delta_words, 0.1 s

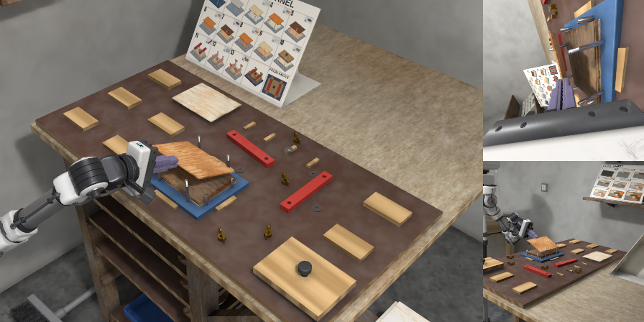R -158 846 1033, 65 37 66, -26 93 -27, 1. Base. Camera 1837, 0 63 77, 100 0 0

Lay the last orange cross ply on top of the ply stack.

R right 1 down 3 away 1 close 1 B500500500
